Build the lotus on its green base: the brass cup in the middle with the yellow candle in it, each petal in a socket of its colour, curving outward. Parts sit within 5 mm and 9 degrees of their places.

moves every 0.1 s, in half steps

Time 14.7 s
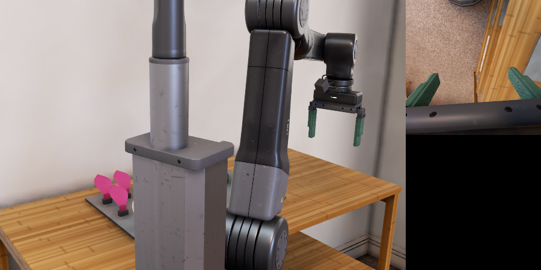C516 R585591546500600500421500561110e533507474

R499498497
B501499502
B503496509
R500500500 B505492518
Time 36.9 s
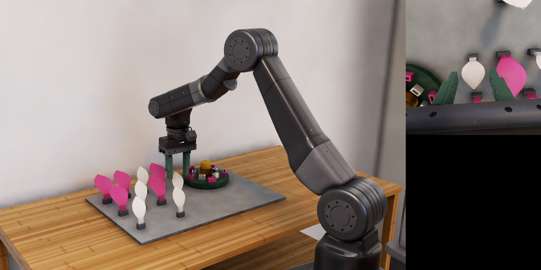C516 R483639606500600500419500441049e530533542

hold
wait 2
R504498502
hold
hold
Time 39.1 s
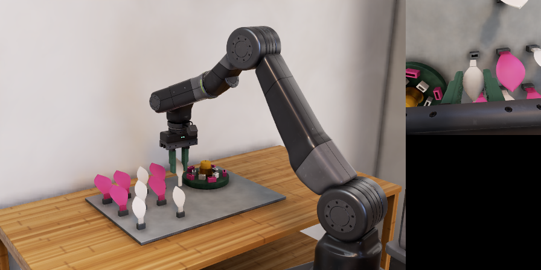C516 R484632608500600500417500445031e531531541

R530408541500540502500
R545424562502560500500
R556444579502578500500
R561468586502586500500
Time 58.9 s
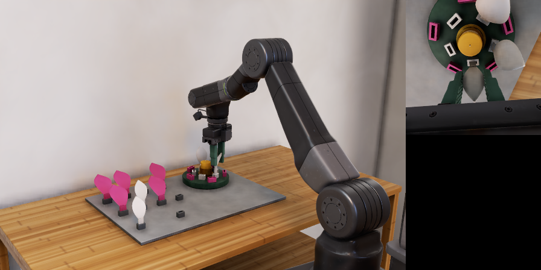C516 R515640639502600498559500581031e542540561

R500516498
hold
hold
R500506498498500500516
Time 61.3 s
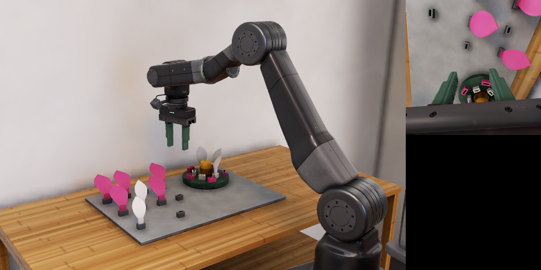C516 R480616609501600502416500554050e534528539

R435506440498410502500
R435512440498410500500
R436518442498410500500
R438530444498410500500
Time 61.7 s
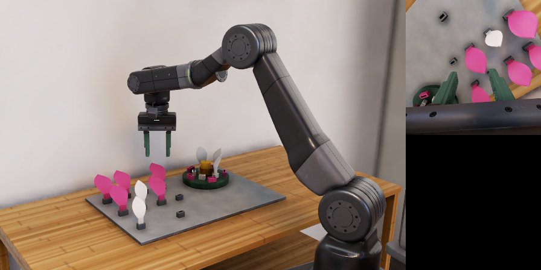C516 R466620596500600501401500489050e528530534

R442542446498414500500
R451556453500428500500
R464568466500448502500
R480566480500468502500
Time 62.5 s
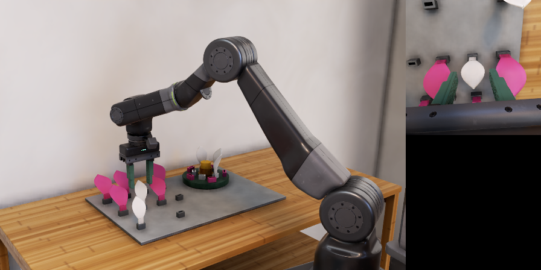C516 R456639587500600500419501441050e517537532

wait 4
R504496500
hold
R504498500
hold
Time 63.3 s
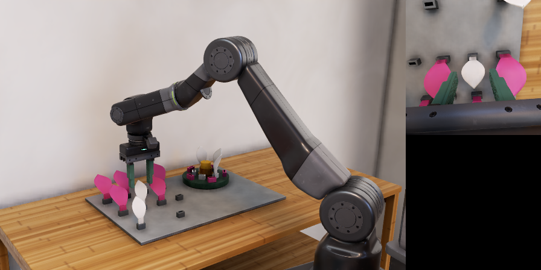C516 R456639587500600500419500442050e517537532

hold
R504516500
R504534498498498500500
R504536500
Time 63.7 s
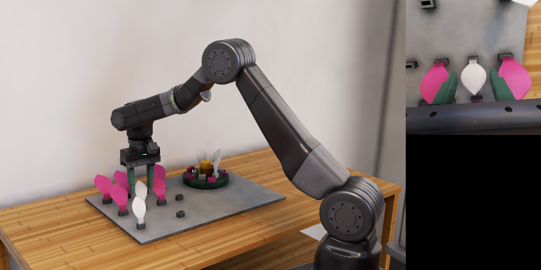C516 R456643587500600500419500441050e516538533

R502524500500500502478
R502512498
hold
hold
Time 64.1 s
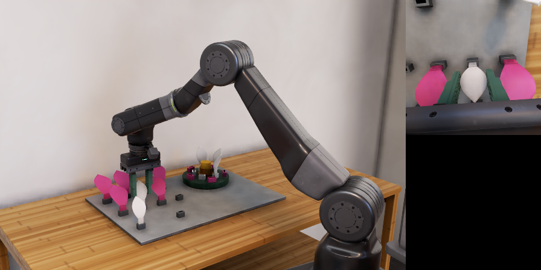C516 R456646587500600500419500441036e515539533

hold
hold
R502494500
R502480500
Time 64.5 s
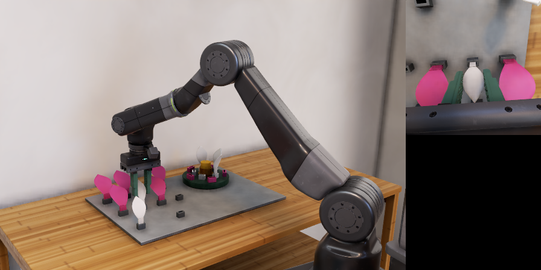C516 R456646587500600500419500441031e515539533

R504462502500498500500
R511440511500494500500
R521424526500488500500
R538424556502476500500
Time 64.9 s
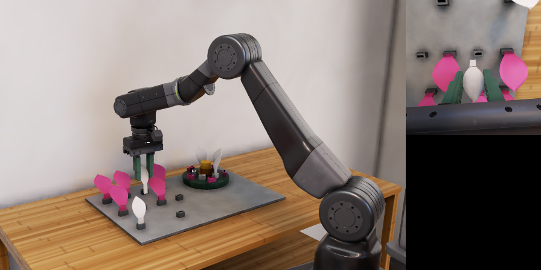C516 R459632591500600500424500436031e519535533

R555440585502462502500
R565460602500454502500
R569478607502452502500
R571492607502450502500
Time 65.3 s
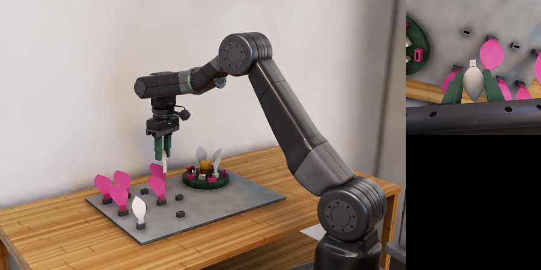C516 R472625613498600501449499414031e526535542

R573496607502450502500
R572504609502450502500
R569512607502452502500
R564524596502456502500
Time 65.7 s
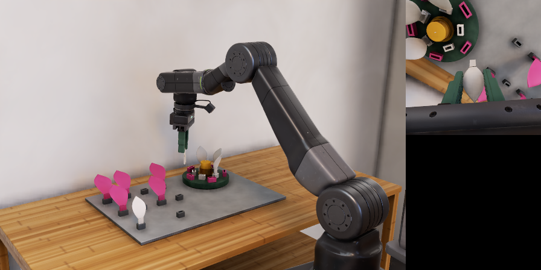C516 R487627637496600500484499401031e531542556

R554532579502462502500
R533536549500476502500
R514534523500488500500
R505520506502496500500
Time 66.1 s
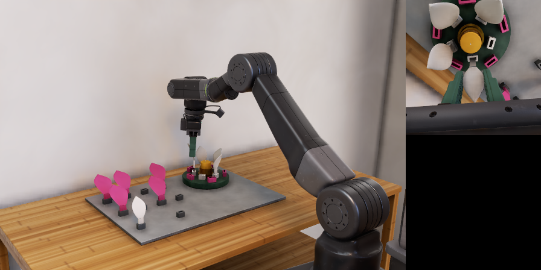C516 R493635646496600499500499400031e533550565

hold
hold
hold
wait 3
R500500498
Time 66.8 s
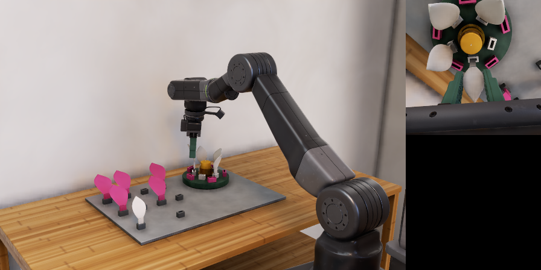C516 R493635646496600500499500400031e533550565

hold
R500498498
hold
hold
R502504498498500500500
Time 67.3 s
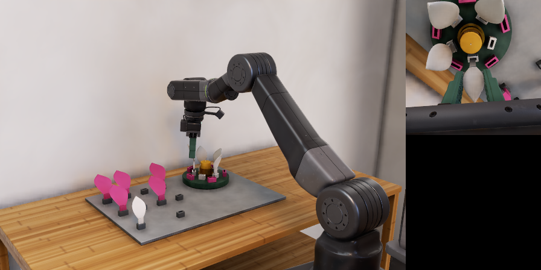C516 R493635646496600500499500400031e533550565

R500508498
R500512498
R502512498
R502514498
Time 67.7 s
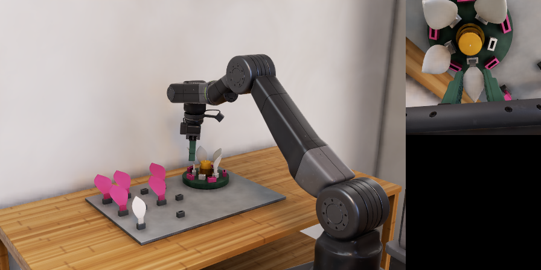C516 R493638646495600499499499400031e533551566

R502518500
R502522498
R502522498
hold
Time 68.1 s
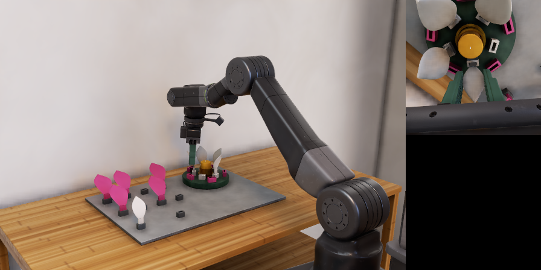C516 R493641646495600499499499400031e532552566

R502508498
hold
hold
R502508498498500498516
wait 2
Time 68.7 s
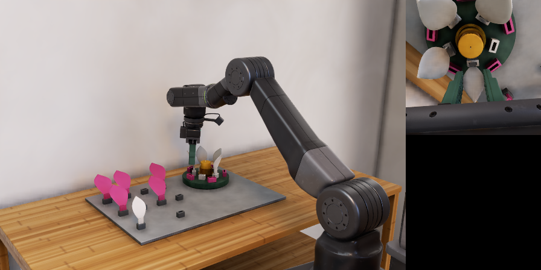C516 R493641646496600499499499400031e532553566

R502508498500500500500
hold
hold
R502488498
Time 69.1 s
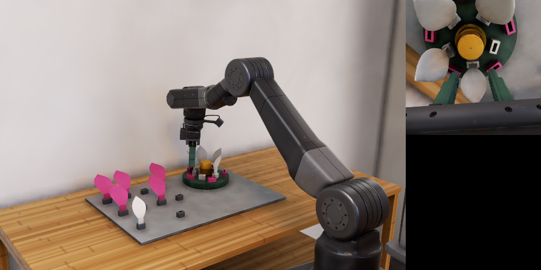C516 R493642646496600499499499400047e532553567

R502474498
R499454494500502500500
R497432488500504500500
R491428469500508500500
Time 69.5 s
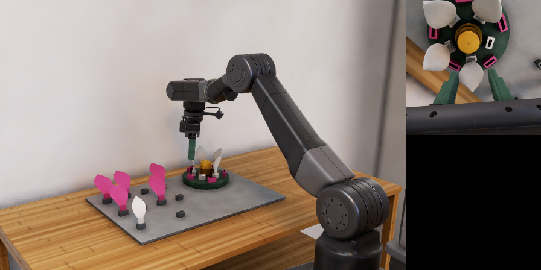C516 R493633645496600499498499400047e533549564

R480440444500516500500
R469462419500524500500
R461482399500528498500
R458494390500532498500
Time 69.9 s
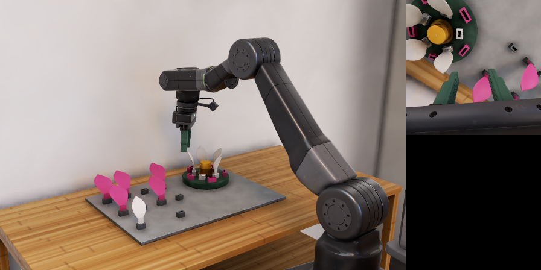C516 R486624629497600500482499402047e533538552

R458498388500534498500
R458500388500532498503
R458500388500532500500
R458500388500534500500
